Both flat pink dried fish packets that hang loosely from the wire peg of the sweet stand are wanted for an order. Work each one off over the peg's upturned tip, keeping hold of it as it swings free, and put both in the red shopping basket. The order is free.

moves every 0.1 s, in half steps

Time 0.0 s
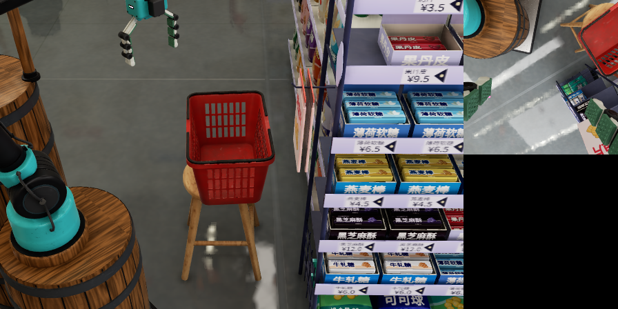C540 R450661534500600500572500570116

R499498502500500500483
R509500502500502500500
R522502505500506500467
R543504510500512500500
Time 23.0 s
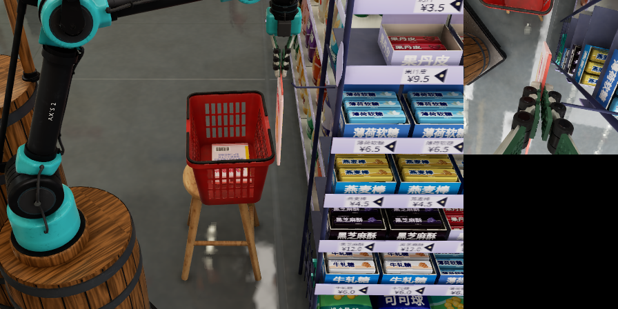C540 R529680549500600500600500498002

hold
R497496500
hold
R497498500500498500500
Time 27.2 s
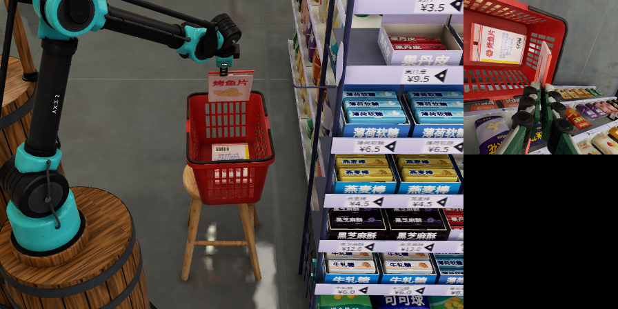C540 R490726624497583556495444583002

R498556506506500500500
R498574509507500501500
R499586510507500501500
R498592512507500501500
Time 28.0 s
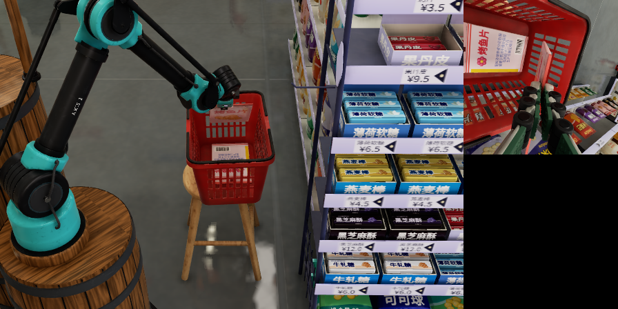C540 R490761628497576565495435576002

R497594510507500501500
R497594510507500501500
R498590512506500500500
R499580510503500500500
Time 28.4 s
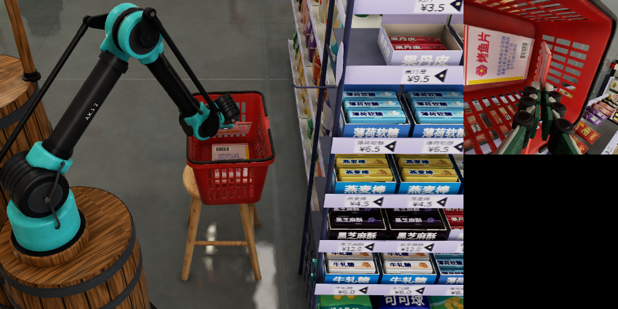C540 R490785631497571570496430571002

R498564509502500501500
R498548509
R498534506
R497520503500498500512
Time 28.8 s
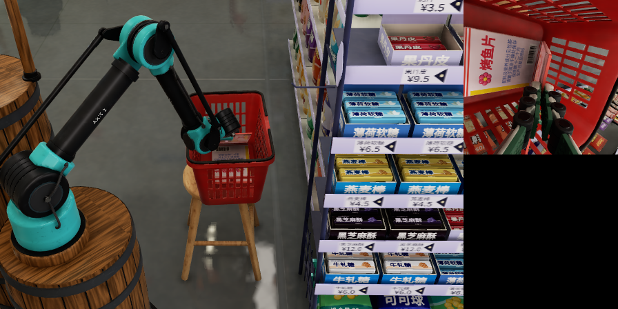C540 R490797633496571571496429571002

hold
hold
hold
hold
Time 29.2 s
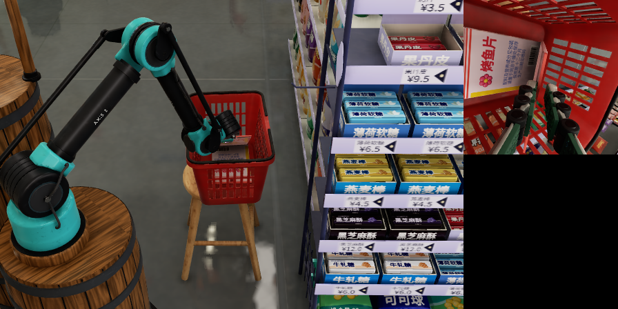C540 R490798633495571571496429570017

R500498500
R500502497498500499503
R500512494494500498500
R498526493488502498507
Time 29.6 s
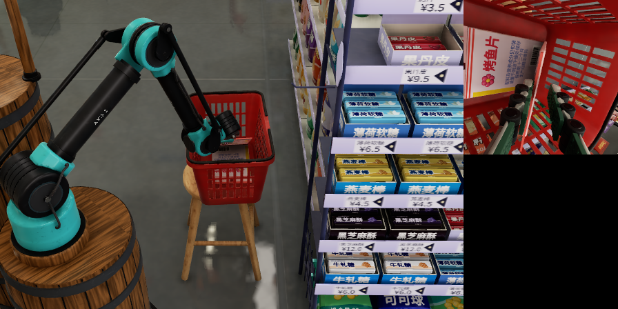C540 R490799633496572569495431572021

R501540490483502499500
R502554486477500499511
R500564482473500498500
R500566482473500498512
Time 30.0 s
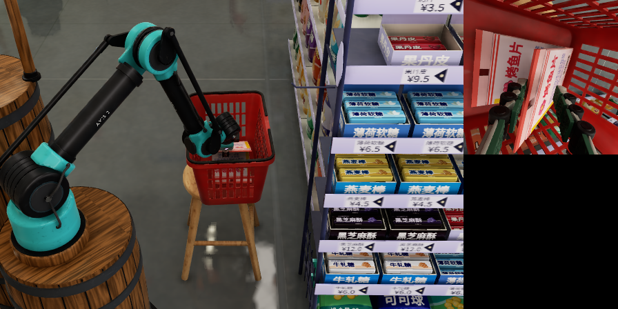C540 R490811630497582557495443582037

R499564483474500499500
R500560484476500498508
R499554489479500498500
R499544492483500499504
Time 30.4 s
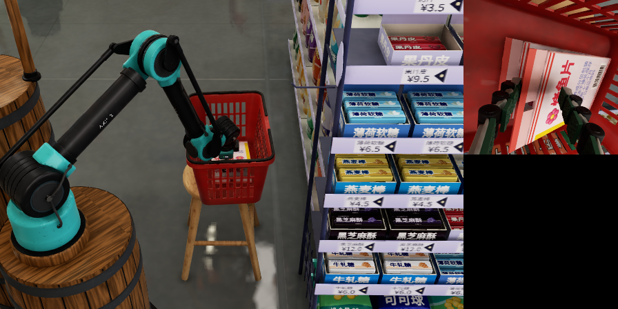C540 R490825627498591542495458590051

R500532494486500498500
R500516497490500499500
R498504499
hold
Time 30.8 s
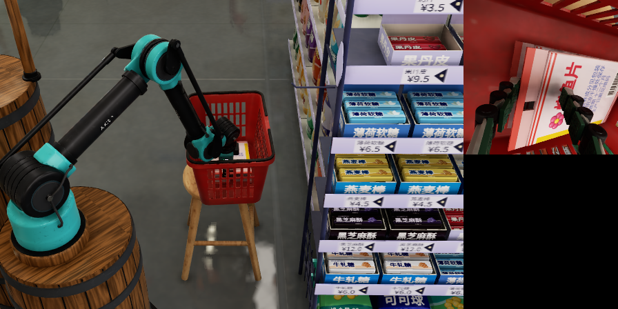C540 R490830626498593536495464593054

hold
hold
R500484497
R500466494498500499503
R499444492497500500500
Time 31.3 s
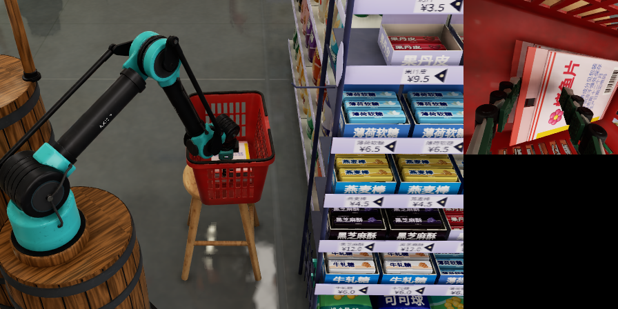C540 R490825625498594535494465594054

R499424489496500499505
R499408483494500500500
R499400483494500500507
R500398482493500499500
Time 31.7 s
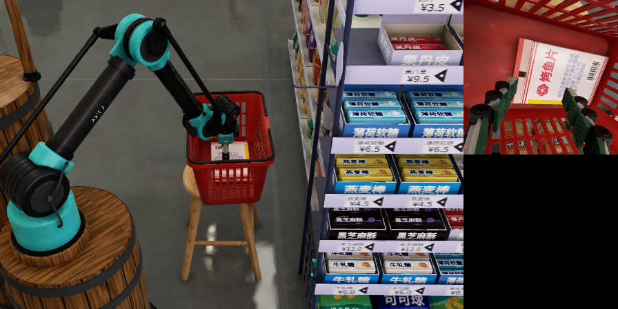C540 R490806622498595531495469595062

R500396482494500498503
R500396482494500498500
R499396483494500500500
R499396483494500500500
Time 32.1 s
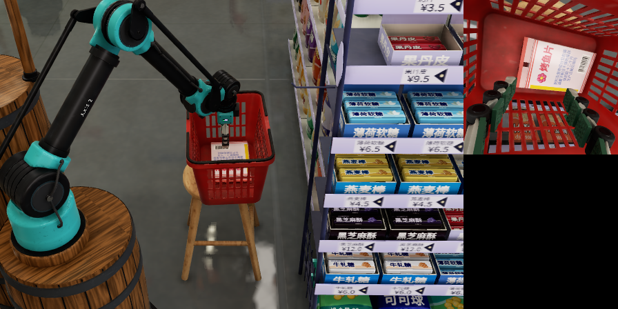C540 R490783618498597526494474596065

R500398482494500498504
R499406483494500498500
R498420487496500499500
R499442492497500500500
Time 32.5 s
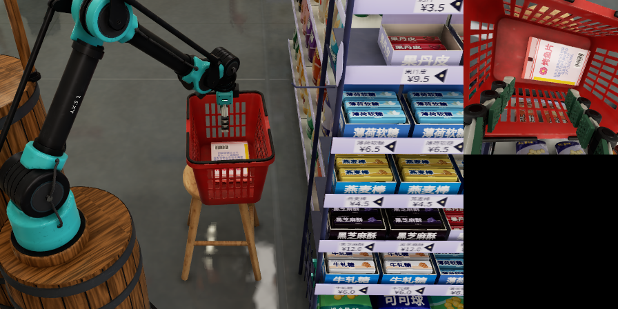C540 R490765615499598522494478597069

R500462494
R500480497
hold
hold
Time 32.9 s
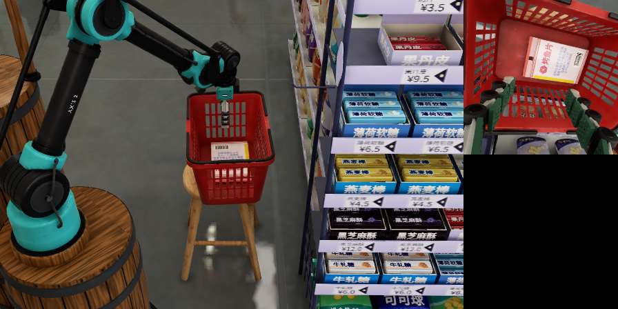C540 R491762614499598521494478597069

hold
hold
hold
hold
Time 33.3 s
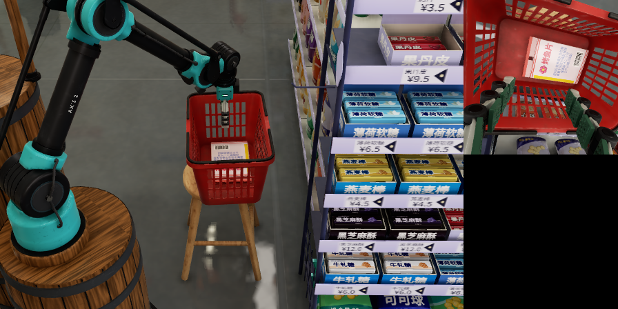C540 R491762614499598522494478597069

hold
hold
hold
hold
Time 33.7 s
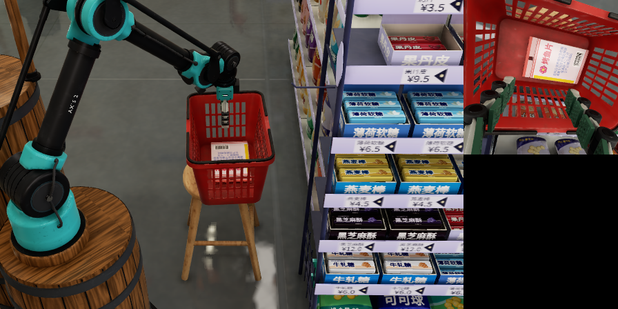C540 R491762614499598522494478597069

done
